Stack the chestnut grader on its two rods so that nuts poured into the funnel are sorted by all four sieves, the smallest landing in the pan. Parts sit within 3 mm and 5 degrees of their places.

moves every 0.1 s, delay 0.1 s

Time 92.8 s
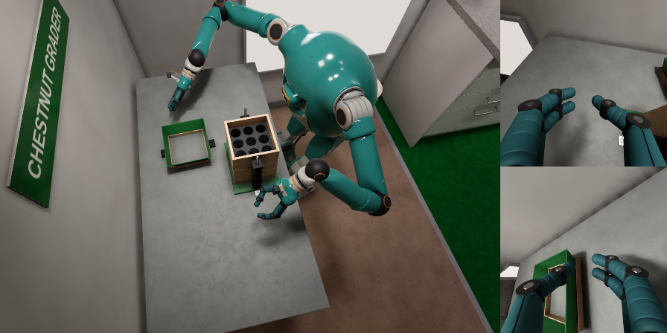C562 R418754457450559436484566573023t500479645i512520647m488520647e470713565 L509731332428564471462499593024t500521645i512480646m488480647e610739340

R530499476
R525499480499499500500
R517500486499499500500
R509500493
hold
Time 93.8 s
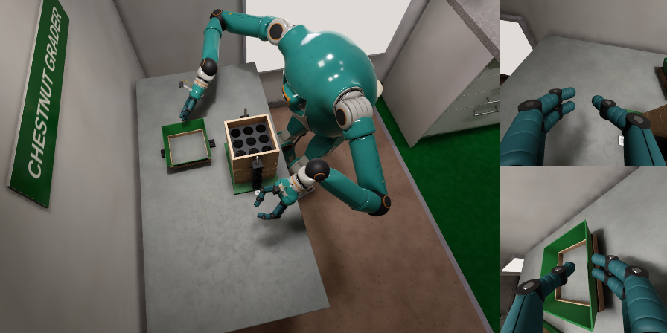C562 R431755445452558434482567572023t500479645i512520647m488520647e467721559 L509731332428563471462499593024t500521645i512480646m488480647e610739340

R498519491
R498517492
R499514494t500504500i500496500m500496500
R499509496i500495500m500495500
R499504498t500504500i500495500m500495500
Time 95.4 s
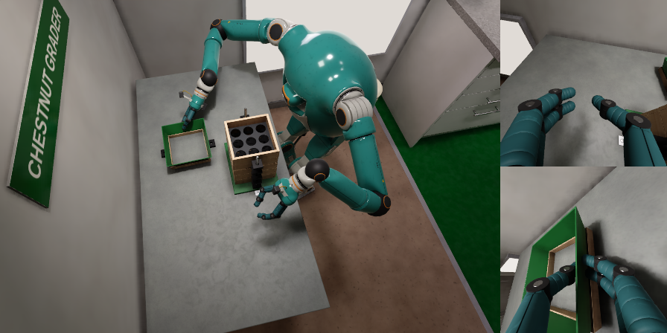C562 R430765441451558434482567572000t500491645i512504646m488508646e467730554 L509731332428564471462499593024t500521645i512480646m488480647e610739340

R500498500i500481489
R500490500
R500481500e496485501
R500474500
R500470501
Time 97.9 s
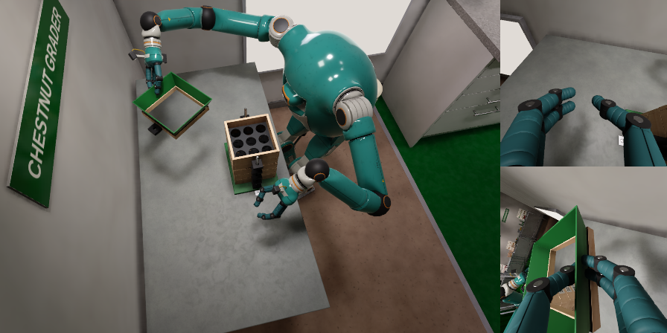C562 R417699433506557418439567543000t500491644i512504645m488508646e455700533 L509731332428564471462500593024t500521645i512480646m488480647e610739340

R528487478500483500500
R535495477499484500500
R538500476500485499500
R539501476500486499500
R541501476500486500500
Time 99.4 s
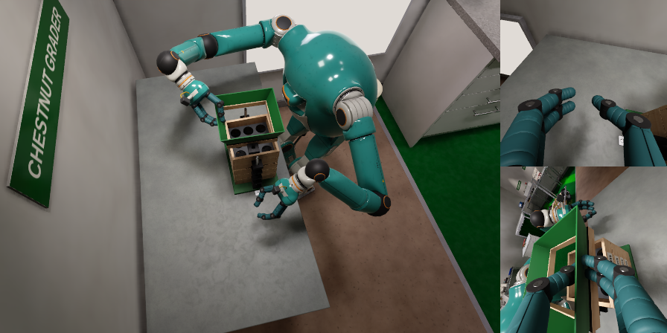C562 R478694396565557450428568484000t500492644i512504645m488508646e459698488 L509731332428564471462499593024t500521645i512480646m488480647e610739340

hold
R500500500500500499500
hold
R500500500
R499504500e499499503
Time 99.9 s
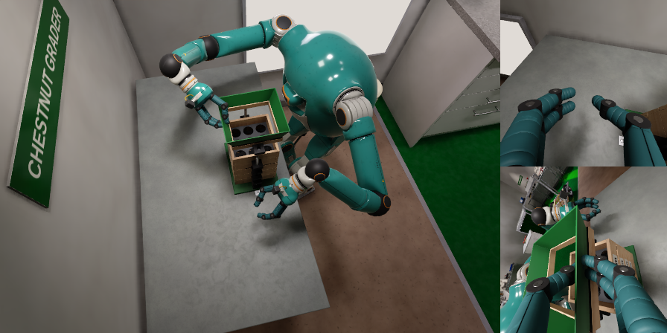C562 R480695395566557452428567482000t500492644i512504645m488508646e460698486 L509731332428564471462499593024t500521645i512480646m488480647e610739340

R498508500
R498510500500501500500
R498511499
R499509499
R500509500
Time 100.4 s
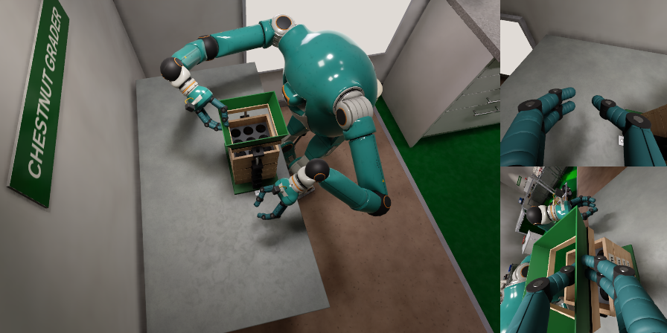C562 R480699395566557451428567483000t500492644i512504645m488508646e459699487 L509731332428564471462499593024t500521645i512480646m488480647e610739340

R500509501
R500509501
R500509500
R500510500
R501509500
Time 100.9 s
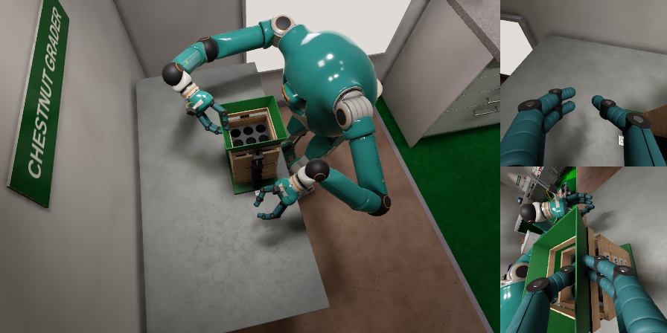C562 R480704394565558451428567483000t500492644i512504645m488508646e459703488 L509731332428564471462499593024t500521645i512480646m488480647e610739340

R500508500
R500505500i500484492m500476487
hold
hold
hold
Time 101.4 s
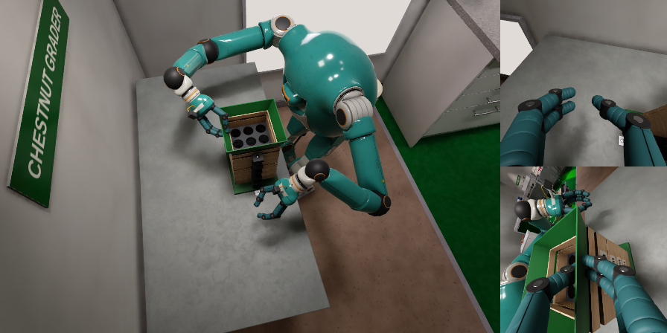C562 R480708394566557451428567482000t500492644i512504645m488508646e458705489 L509731332428564471462499593024t500521645i512480646m488480647e610739340

R500502500
R500504500
R500505500
R500505500500499500500t500521487i500488494m500481491
Rt500508496i500496498m500493497
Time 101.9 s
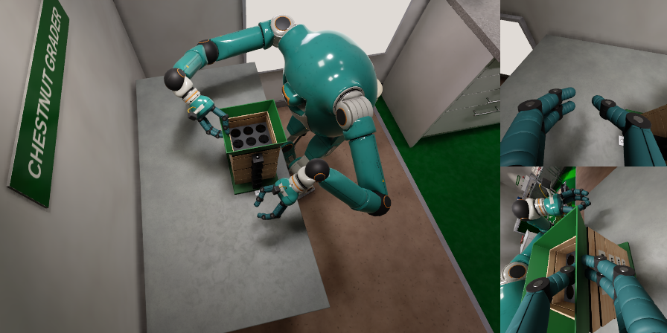C562 R480709394566557451428567482000t500492644i512504645m488508646e458706489 L509731332428564471462499593024t500521645i512480646m488480647e610739340

R500502501t500499500i500501500m500501500
Rt500498500i500502500m500502500
Rt500498500i500503500m500503500
Rt500497500i500504500m500504500
Rt500490500i500513501m500510500
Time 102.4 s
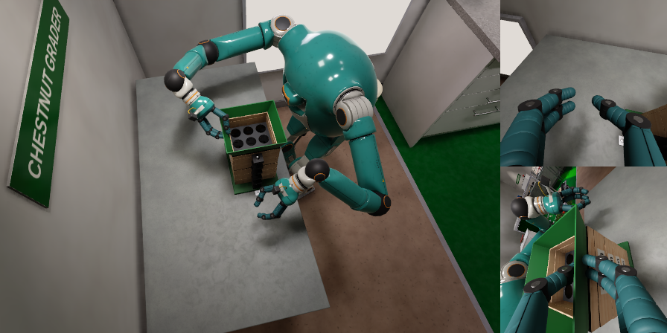C562 R480710395566557451428567482003t500488645i512507645m488510646e458707489 L509731332428564471462499593024t500521645i512480646m488480647e610739340

Rt500490500m500511501
Rt500494501i500510501m500508501
Rm500503501
Rm500501500
R499498500
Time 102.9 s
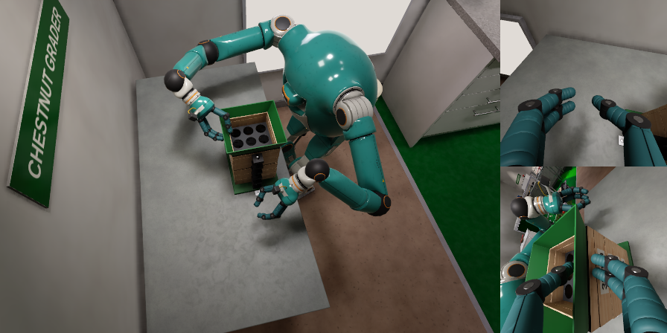C562 R480710395566557452428567482023t500479646i512519647m488520647e458707489 L509731332428564471462499593024t500521645i512480646m488480647e610739340

R496491501
R492482503
R488476504
R484474505t500496500i500504500m500504500
R475479507t500492500i500508500m500508500
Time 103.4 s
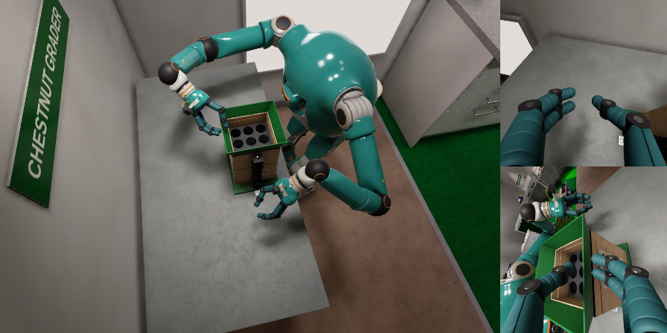C562 R476702396566557452428567482024t500479646i512520647m488520646e459702488 L509731332428563471462499593024t500521645i512480646m488480647e610739340

R465486508
R461492509
R463494508
R472497506i500501500
R481498505
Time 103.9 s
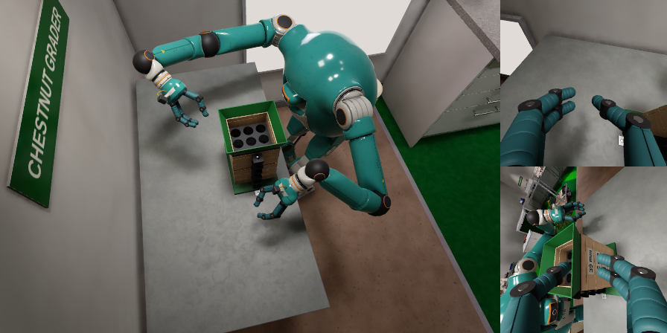C562 R457696401566557452428567482039t500471646i512527647m488528647e461692484 L509731332428564471462500593024t500521645i512480646m488480647e610739340

R490499502
hold
R500500500
hold
hold
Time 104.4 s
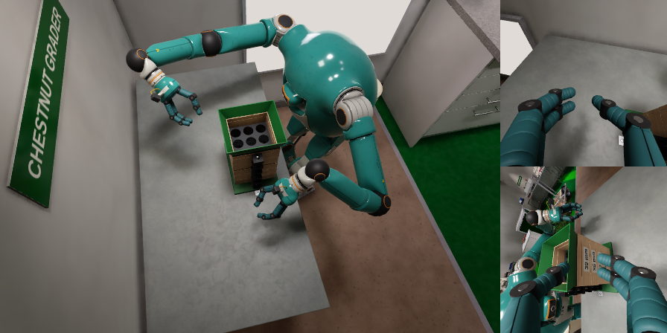C562 R454696401566558452428567482039t500471646i512528647m488528647e463688480 L509731332428564471462499593024t500521645i512480646m488480647e610739340

hold
hold
hold
hold
hold
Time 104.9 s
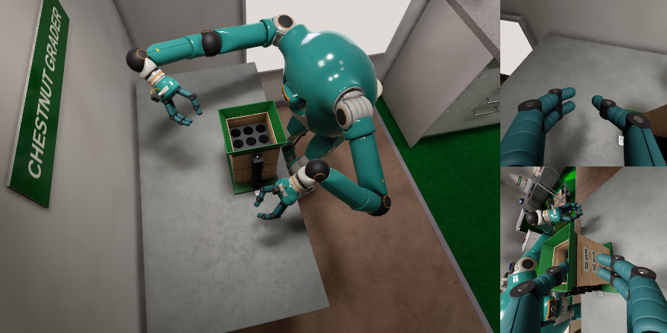C562 R454695401566558452428567482039t500471646i512528647m488528647e463688480 L509731332428564471462499593024t500521645i512480646m488480647e610739340

hold
hold
hold
hold
hold
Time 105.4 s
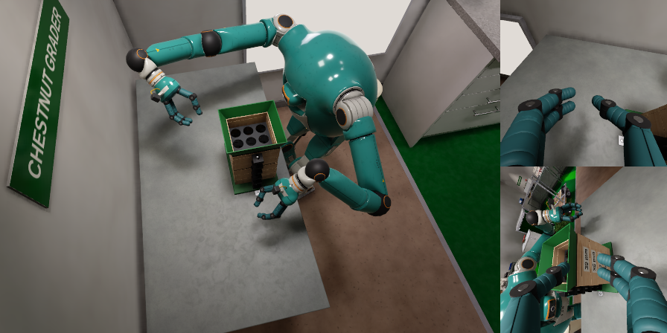C562 R454695401566558452428567482039t500471646i512528647m488528647e463688480 L509731332428564471462499593024t500521645i512480646m488480647e610739340

done
